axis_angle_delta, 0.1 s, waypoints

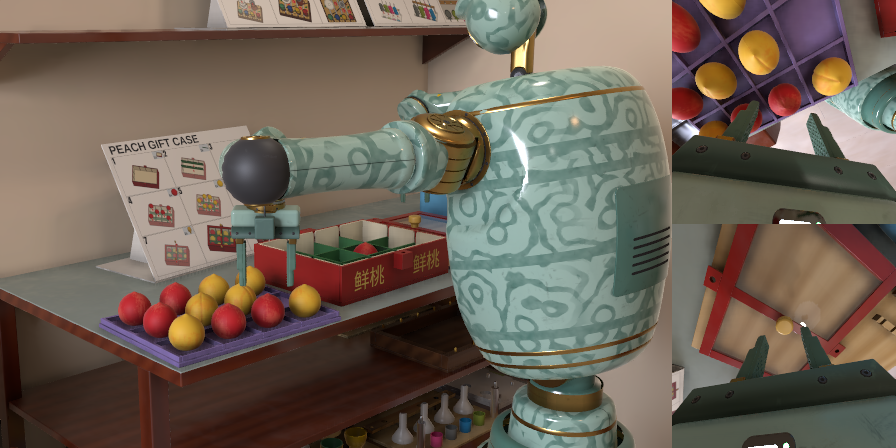R 626 -332 98, 0 0 -100, -71 -70 0, 46. L 363 357 92, 0 0 -100, -69 -72 0, 68. Base. Camera -762 1310 523, 69 -69 -22, -70 -71 0

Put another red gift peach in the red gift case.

right position: 0.0 0.0 0.0; rotation: 0.00 -0.07 1.00 0.6
left position: -0.1 0.0 -1.5; rotation: -0.01 0.98 0.18 0.6
base: 0.0 0.0 0.0
